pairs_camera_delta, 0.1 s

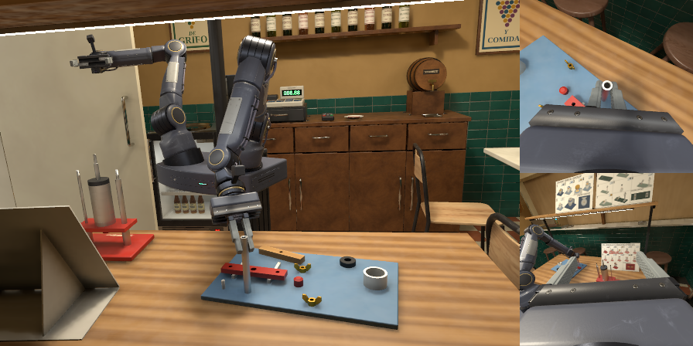R -623 -406 1437, 20 30 -93, -98 13 -17, 110. L -33 161 857, 24 83 -50, -96 12 -27, 15. Base. Camera 491, -5 -97 -25

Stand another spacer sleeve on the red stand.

R: position x=+0 y=+0 z=+0 rotation rx=-0.1 ry=+0.0 rz=+0.0 | L: position x=-1 y=-4 z=-1 rotation rx=+0.0 ry=+0.0 rz=+0.1 grip=-15 | base forward=+0 left=+0 turn_left=+0.0
